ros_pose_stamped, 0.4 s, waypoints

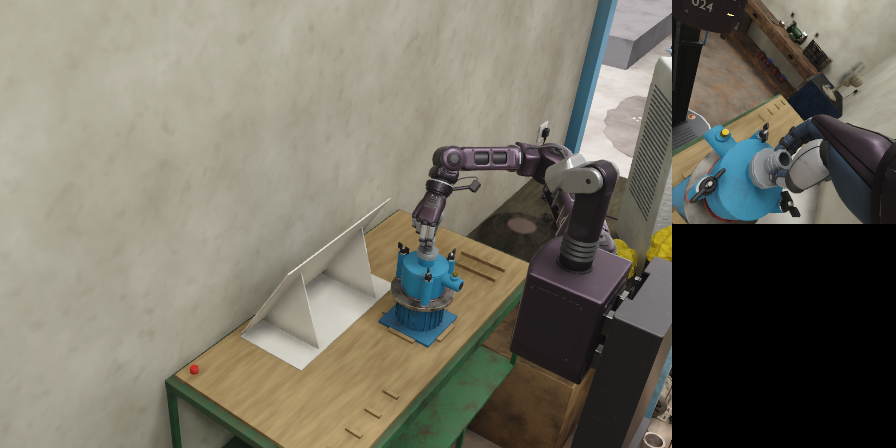R 424 -125 260, 1 1 -100, -17 98 1, 17, tips 12 25 104, 20 55 105, 6 54 105, -9 36 47, -18 35 43. Base. Camera -239 1192 1238, 49 -68 -54, -80 -60 5
pose: {position: {x: 0.4239, y: -0.1251, z: 0.2599}, orientation: {x: -0.087, y: 0.996, z: 0.006, w: 0.007}}
gripper: {position: 0.0170}
thumb: {thumb_x: 0.0115, thumb_y: 0.0247, thumb_z: 0.1043}
index: {index_x: 0.0199, index_y: 0.0549, index_z: 0.1052}
middle: {middle_x: 0.0056, middle_y: 0.0537, middle_z: 0.1046}
ring: {ring_x: -0.0089, ring_y: 0.0363, ring_z: 0.0470}
little: {little_x: -0.0185, little_y: 0.0353, little_z: 0.0426}
base: {forward: 0.0000, left: 0.0000, turn_left: 0.000}

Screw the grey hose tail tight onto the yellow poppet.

pose: {position: {x: 0.4239, y: -0.1250, z: 0.2593}, orientation: {x: 0.113, y: 0.994, z: -0.001, w: 0.007}}
gripper: {position: 0.0009}
thumb: {thumb_x: 0.0135, thumb_y: 0.0357, thumb_z: 0.1013}
index: {index_x: 0.0190, index_y: 0.0507, index_z: 0.1041}
middle: {middle_x: 0.0055, middle_y: 0.0487, middle_z: 0.1026}
ring: {ring_x: -0.0091, ring_y: 0.0365, ring_z: 0.0469}
little: {little_x: -0.0182, little_y: 0.0353, little_z: 0.0426}
base: {forward: 0.0000, left: 0.0001, turn_left: 0.000}
